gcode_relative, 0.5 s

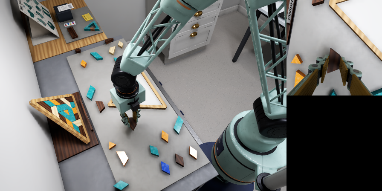R 606 116 90, 0 1 -100, -62 -79 -1, 32. Base. Camera 401 526 926, 19 -55 -81, -95 -31 -1

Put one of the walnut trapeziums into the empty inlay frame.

G91 G1 X73.1 Y-74.5 Z9.2 A0.0 B-0.1 C29.5 S22.9
